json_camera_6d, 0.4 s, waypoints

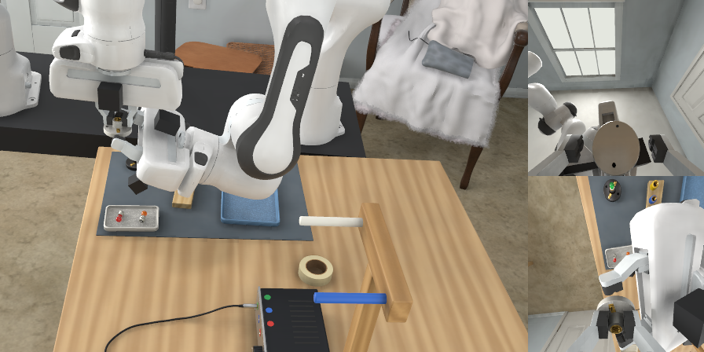R -235 -94 1044, -10 79 60, 99 11 2, 15. L -232 -76 1051, -87 -31 -38, 13 60 -79, 70. Camera 784, 11 -80 -59
{"right": {"position": [-0.235, -0.094, 1.044], "rotation": [0.051, -0.600, 0.798, 0.994, 0.112, 0.021], "gripper": 0.015}, "left": {"position": [-0.232, -0.076, 1.051], "rotation": [-0.469, 0.741, 0.480, 0.131, 0.597, -0.792], "gripper": 0.070}}

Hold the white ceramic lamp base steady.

{"right": {"position": [-0.235, -0.094, 1.044], "rotation": [0.051, -0.600, 0.798, 0.994, 0.112, 0.021], "gripper": 0.000}, "left": {"position": [-0.228, -0.076, 1.050], "rotation": [-0.469, 0.741, 0.481, 0.131, 0.597, -0.792], "gripper": 0.022}}
